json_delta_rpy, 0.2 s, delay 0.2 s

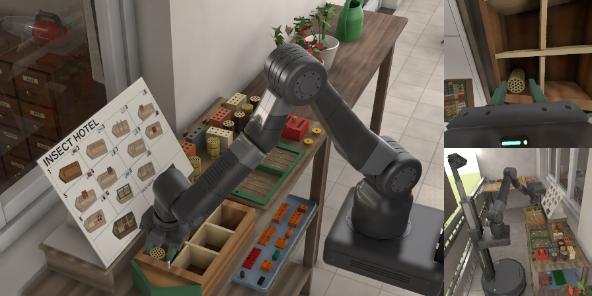R 510 370 917, 24 -1 -97, -97 3 -24, 46. Base. Camera -94 1282 1995, 35 -74 -58, -90 -43 0

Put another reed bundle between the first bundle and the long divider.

{"arm": {"position": {"x": 0.2, "y": -0.2, "z": 7.7}, "grip": 0.38}}
